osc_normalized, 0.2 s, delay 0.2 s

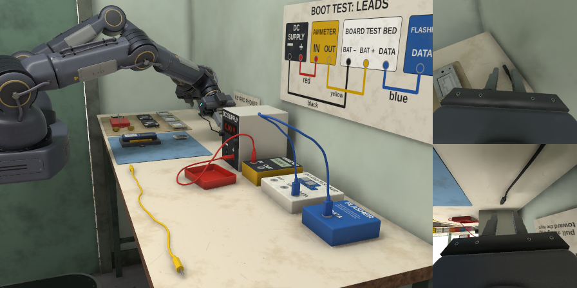R 666 -120 59, 19 -74 -64, 97 25 0, 33. L 698 367 59, 44 62 -64, 81 -58 -1, 27. Base. Camera 218 -1274 341, 32 91 -26, 94 -33 0

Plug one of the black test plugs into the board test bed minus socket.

[0.009, -0.043, -0.056, 0.000, 0.000, 0.000, 0.39, 0.039, 0.024, -0.051, -0.001, 0.002, 0.029, 0.50, 0.000, 0.000, 0.000]
